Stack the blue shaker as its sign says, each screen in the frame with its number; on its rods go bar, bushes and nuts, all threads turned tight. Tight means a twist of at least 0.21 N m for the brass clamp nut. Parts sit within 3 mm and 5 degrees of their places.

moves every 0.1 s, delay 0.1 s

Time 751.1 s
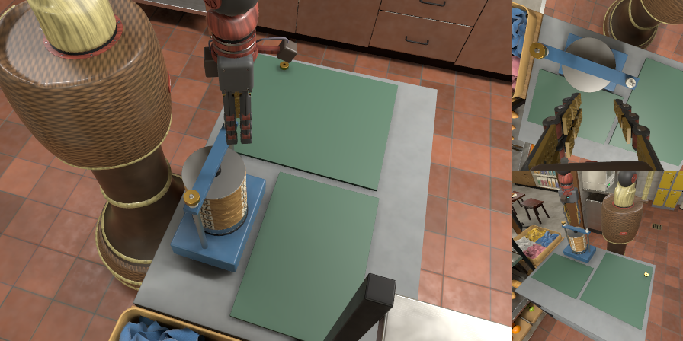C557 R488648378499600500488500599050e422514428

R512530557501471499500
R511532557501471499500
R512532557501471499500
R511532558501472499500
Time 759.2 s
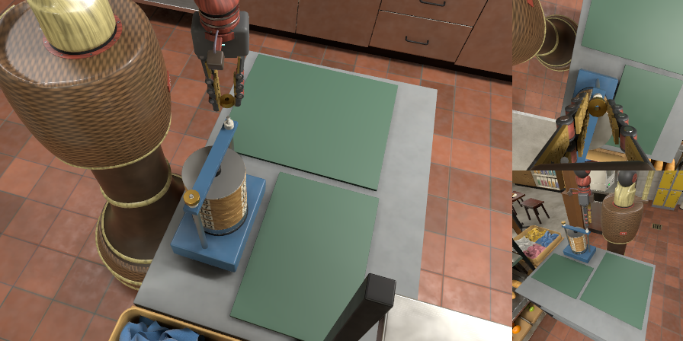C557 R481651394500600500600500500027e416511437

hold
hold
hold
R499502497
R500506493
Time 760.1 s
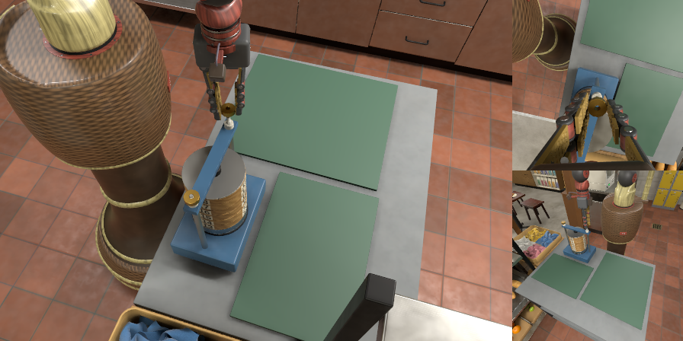C557 R481656392500600500600500500027e419513434

R498505502
R498504501
R499502500
R499501501
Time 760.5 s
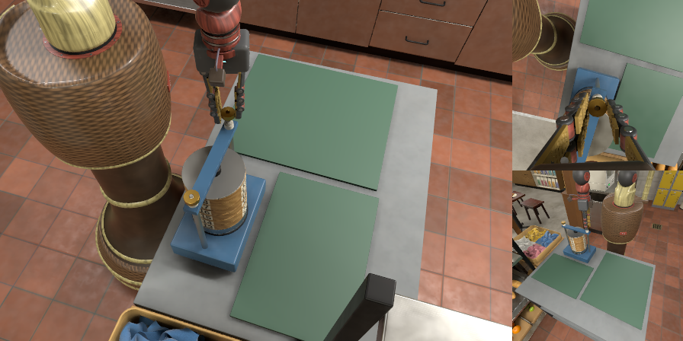C557 R481659392500600500600500500027e420514433

hold
hold
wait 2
R499499501500486500500
R499501502500472500500
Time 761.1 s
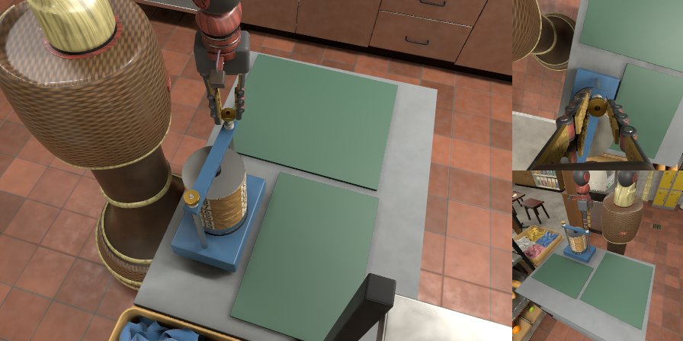C557 R481659392500600500600500500027e421514433

R499502502500466500500
R499502502500465500500
R499502502500465500500
R498502502500468499500
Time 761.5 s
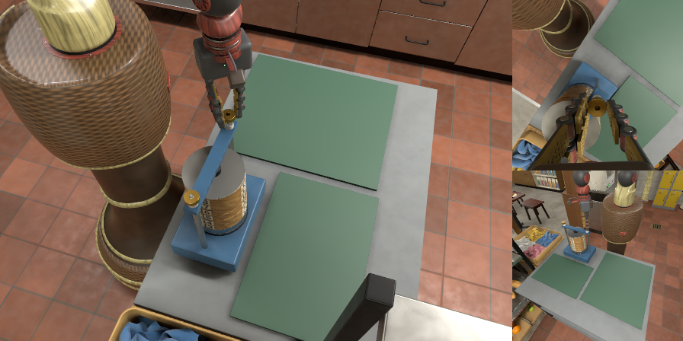C557 R481660392500600500587500549027e422515432

R499502502500479499500
R499502502
hold
hold
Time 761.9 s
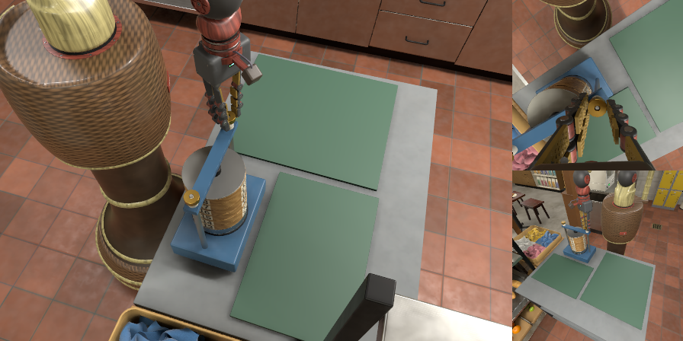C557 R481661392500600500572500569028e422515432

R499500502500525500500
R499500502500550500500
R499500502501563500500
R499500502501564500500
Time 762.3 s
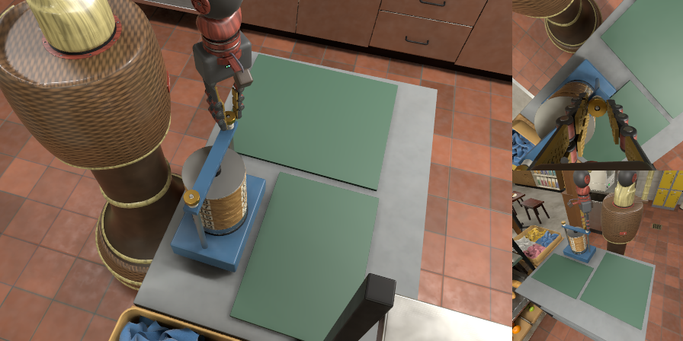C557 R481661392500600500595500532027e422515432

R499500502500564500500
R499500502500564500500
R499500502500564499500
R499500502500564499500
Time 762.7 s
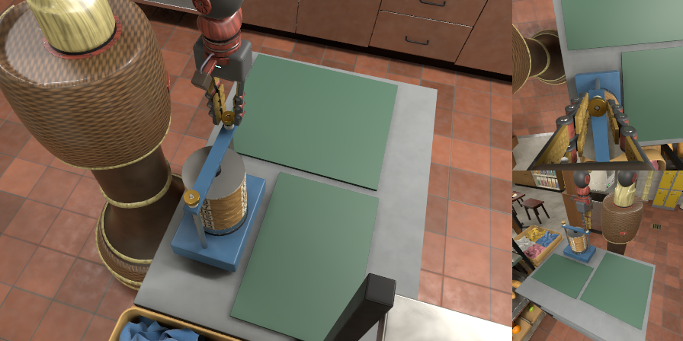C557 R481661392500600500589500455027e422515432

R499500502501564499500
R498500502500564499500
R498500502500564499500
R498500502500564499500
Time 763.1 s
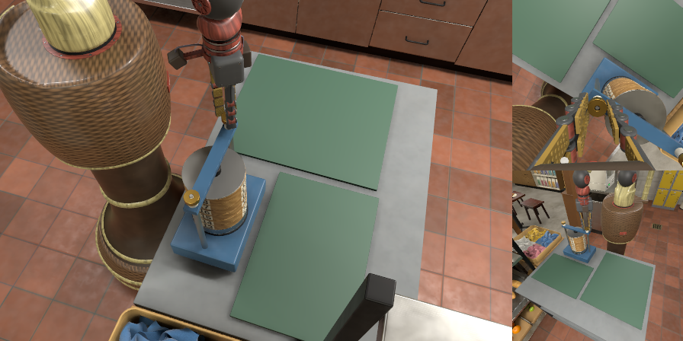C557 R481661392500600500509500400027e422515432

R498500502500564499500
R499500502500563499500
R499500503500563500500
R499500503500564500500
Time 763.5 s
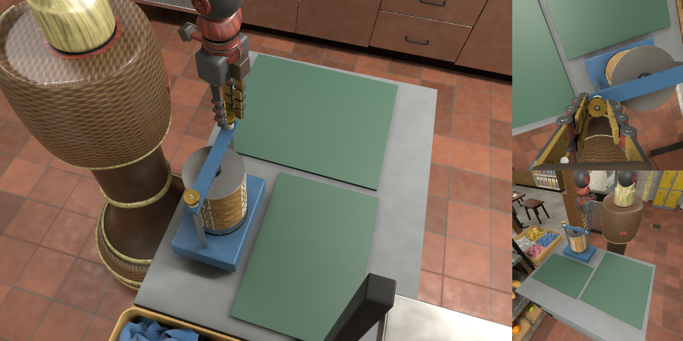C557 R480661392500600499429499430027e422515432

R499500503500564499500
R499500503500564499500
R499500503500564499500
R499500502501564499500
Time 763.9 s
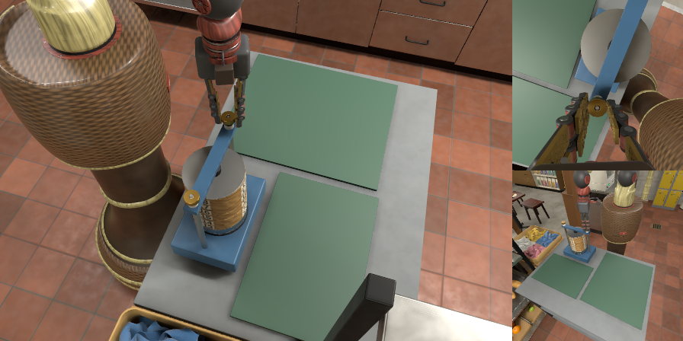C557 R480661392499600499400499501027e422515432

R499500502501564499500
R499500502500564499500
R499500502500564499500
R499500502500564499500
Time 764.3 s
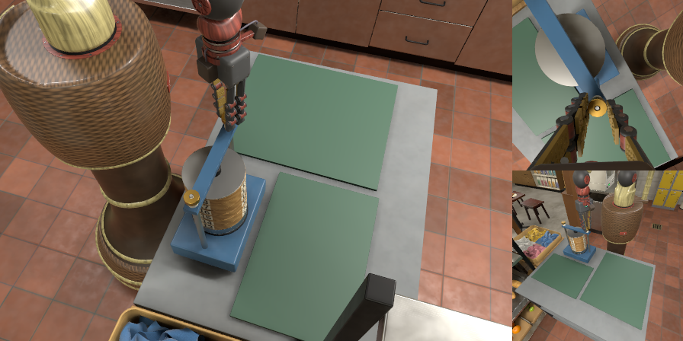C557 R480661392499600500439500579027e422515432

R499500502500564499500
R499500502500560500500
R499500502500539500500
R499500502500516500500
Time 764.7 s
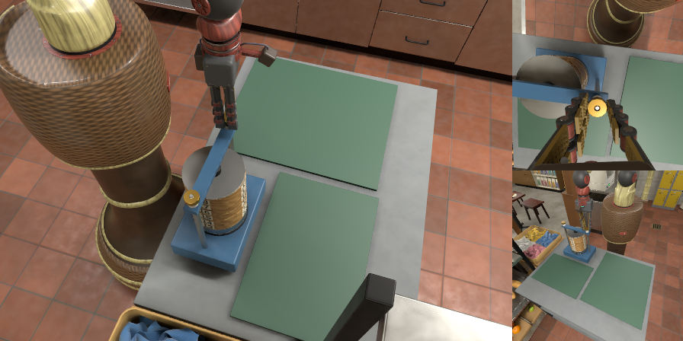C557 R481661392500600500522500598027e422515432

hold
hold
R499500502500501500510
hold
hold
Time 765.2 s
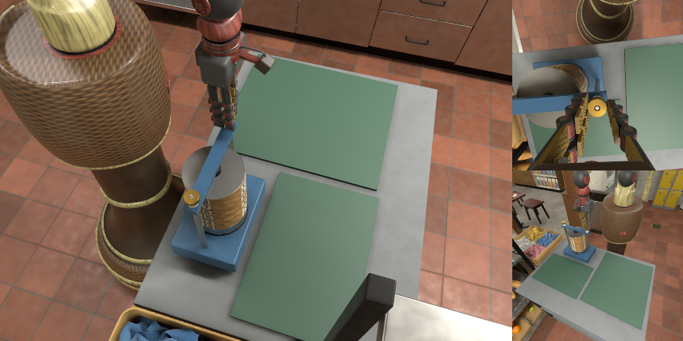C557 R481661392500600500535500594027e422515432

hold
hold
hold
R498499501500496499500
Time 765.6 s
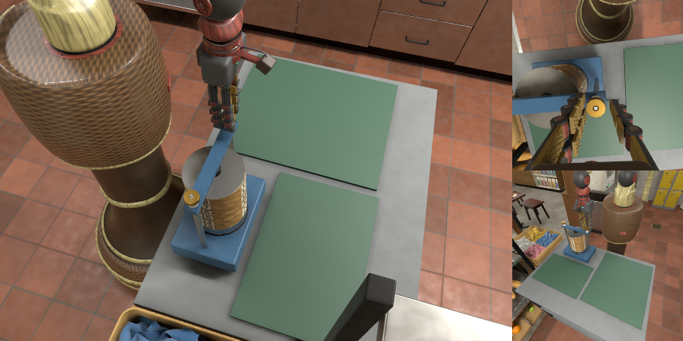C557 R481662393499600500535500594038e423515432

R498499501500475499500
R498498501500453500500
R499498500499441500500
R499498501499438500500
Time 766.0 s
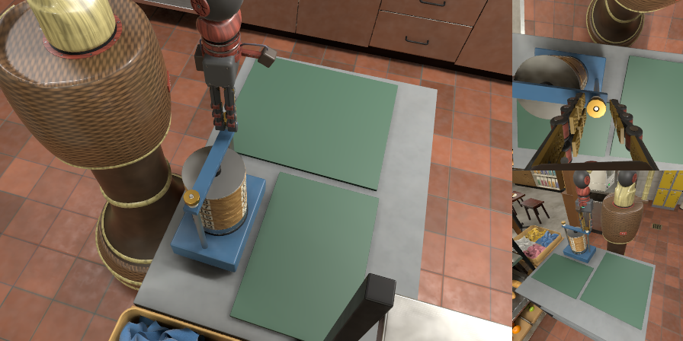C557 R480662392500600501502499600038e422515432

R498499501500437500500
R498498501500437500500
R499499500500438500500
R499498501500438500500
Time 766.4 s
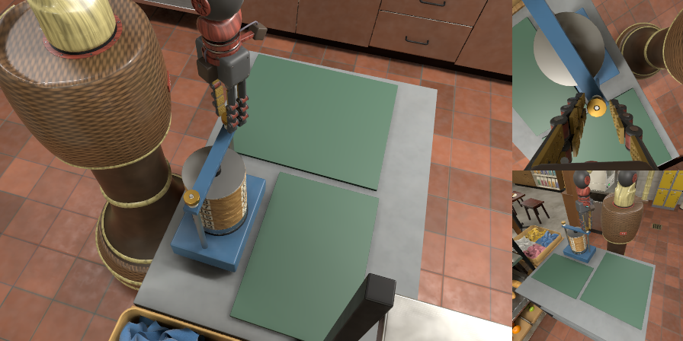C557 R481662392500600500417500555038e422515432

R498499501500437500500
R499498501500437500500
R498498501500438500500
R499498501499438500500
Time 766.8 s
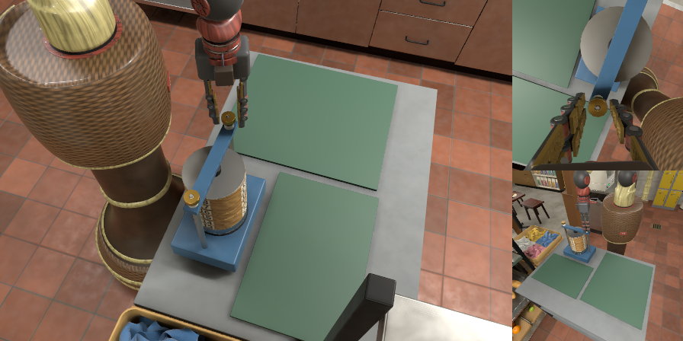C557 R481662392500600500402500480038e422515432

R499499501499438500500
R499499501500437500500
R498498501500437500500
R498498501500438500500
